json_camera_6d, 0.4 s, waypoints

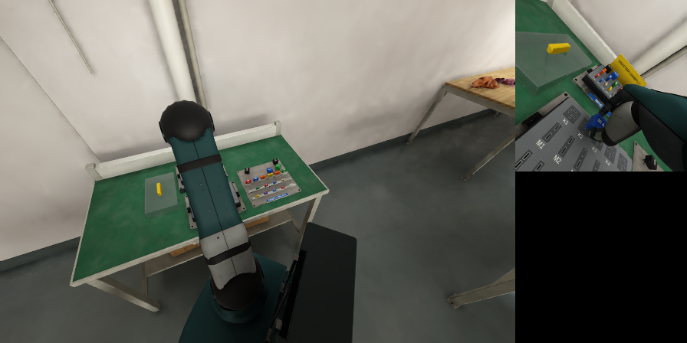R -270 83 930, 3 69 72, -45 -64 63, 12, tips 15 28 124, 15 67 125, 6 45 63. Base. Head -68 46. Camera 1618, 0 -69 -72
{"arm": {"position": [-0.270, 0.083, 0.930], "rotation": [-0.894, 0.342, -0.290, -0.448, -0.639, 0.625], "gripper": 0.012, "thumb": [0.015, 0.028, 0.124], "index": [0.015, 0.067, 0.125], "middle": [0.006, 0.045, 0.063]}, "base": [0.000, 0.000, 0.000], "head": [-1.184, 0.804]}

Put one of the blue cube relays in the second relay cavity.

{"arm": {"position": [-0.273, 0.087, 0.931], "rotation": [-0.894, 0.337, -0.296, -0.448, -0.642, 0.622], "gripper": 0.000, "thumb": [0.016, 0.038, 0.122], "index": [0.017, 0.057, 0.123], "middle": [0.006, 0.045, 0.063]}, "base": [0.000, 0.000, 0.000], "head": [-1.182, 0.804]}
